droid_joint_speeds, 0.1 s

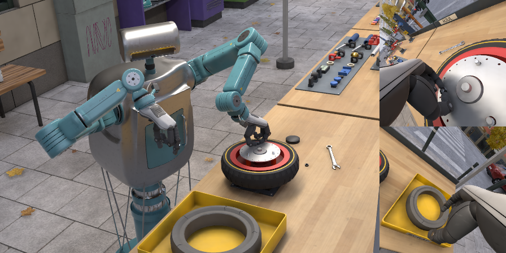R joints 121 64 -70 126 86 -98 61, 448 -259 271, 0 0 -100, 100 -1 0, 32, tips 16 15 124, 15 79 126, 6 44 74. L joints 134 12 -122 104 101 -95 154, 483 136 115, 0 0 -100, -26 -96 0, 4, tips 18 -32 107, 18 -59 108, 7 -43 74. Torso joints 222. Base. Camera 1505 -1185 1020, -64 63 -44, 72 69 -8

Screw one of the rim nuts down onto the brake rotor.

[0.01, 0.00, 0.01, -0.01, 0.01, -0.01, 0.00, 0.67, 0.000, 0.000, 0.000, 0.000, 0.000, 0.000, 0.000, 0.000, 0.000, 0.28, 0.53, -0.08, 0.93, -1.03, 0.79, -1.32, 0.97, 0.001, -0.035, -0.009, 0.001, 0.011, -0.008, 0.000, 0.000, 0.000, -0.005, 0.000, 0.000, 0.00]
